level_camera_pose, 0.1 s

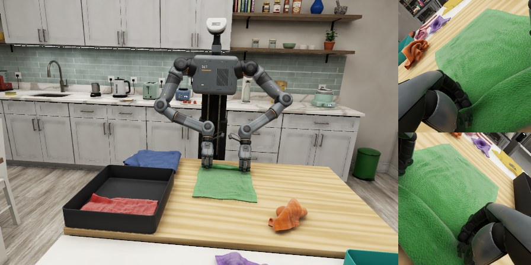R 77 584 1330, 1 99 11, -7 11 -99, 3, tips 18 42 120, 25 60 123, 6 62 123, -14 61 121. L 262 585 1302, 2 99 10, 7 -10 99, 5, tips 18 -40 120, 25 -60 123, 6 -63 123, -14 -62 121. Base. Camera 1388, 1 28 96, 100 -3 0
R519646583501599511493511401003t500500500i500500500m500500500r500500500 L566646575502599510507490599005t500500500i500500500m500500500r500500500 B500500500

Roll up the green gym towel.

R519646583501599511493512401000t500502500i500497500m500498500r500497500 L566646576502599510507490599000t501495499i500503499m500502500r500502500
